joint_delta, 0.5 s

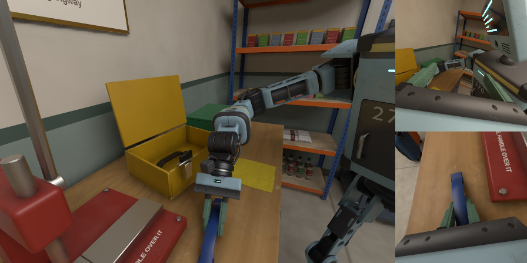R joints 81 29 -81 76 -101 42 -11, 618 -75 18, 38 54 -75, 81 -59 -1, 24. L joints 77 21 -14 105 -51 84 -26, 349 85 474, -41 -91 -7, -91 42 -5, 110. Torso joints 492. Camera 748 196 390, -31 -87 -38, -94 34 -2

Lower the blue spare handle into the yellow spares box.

R540530516549506545535477
